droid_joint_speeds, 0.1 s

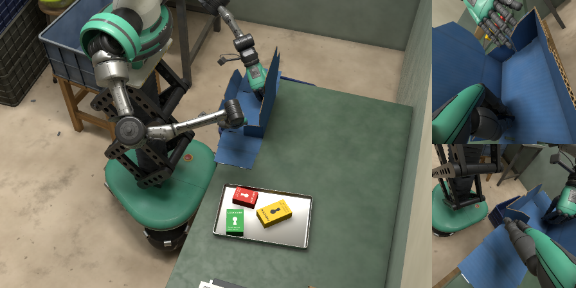R joints 47 45 -48 96 81 -90 -75, 443 -188 899, 13 -22 -97, -37 90 -25, 29, tips 55 104 74, 27 143 97, 4 152 103, -18 145 97, -39 120 88. L joints 27 39 -45 116 32 -61 -7, 457 80 875, 26 15 -95, -56 83 -3, 0, tips 15 -38 124, 22 -50 126, 2 -48 124, -12 -47 120, -27 -47 109. Torso joints 311. Base. Camera 920 -1360 2409, -27 58 -77, 92 39 -3

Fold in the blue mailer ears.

[0.15, -0.14, -0.18, 0.20, -0.28, -0.28, 0.76, 0.69, 0.000, 0.000, 0.000, 0.000, 0.000, 0.000, -0.006, -0.012, 0.007, 0.000, 0.000, 0.000, 0.000, 0.000, 0.000, 0.00, 0.00, 0.00, -0.01, 0.00, 0.00, 0.00, 1.00, 0.000, 0.000, 0.000, 0.000, 0.000, 0.000, 0.000, 0.000, 0.000, 0.000, 0.000, 0.000, 0.000, 0.000, 0.000, 0.000, 0.000, 0.000, 0.00]
